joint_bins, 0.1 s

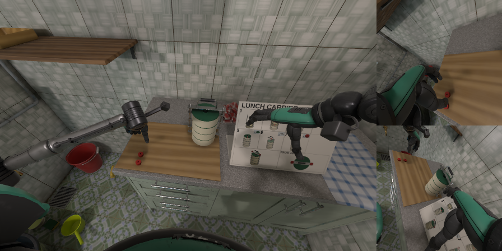R joints 138 81 -139 133 -90 48 -172, 376 -198 1182, 0 0 -100, 73 68 0, 96, tips 15 -33 109, 21 126 110, 3 127 111, -13 127 108, -30 122 87. L joints 38 56 -53 122 26 -98 93, 435 255 1063, 1 -2 -100, -73 -68 1, 50, tips 15 -14 125, 24 -79 126, 6 -79 125, -10 -40 66, -21 -39 60. Torso joints 445. Base. Head 8 45. Camera 81 12 1507, 70 10 -71, 14 -99 0

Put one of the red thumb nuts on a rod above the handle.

128 128 128 128 128 128 128 255 128 128 128 128 128 128 128 128 128 128 128 128 128 128 128 122 132 126 126 125 134 135 132 128 128 128 128 128 128 128 128 128 128 128 128 128 128 128 128 128 128 128 128 128
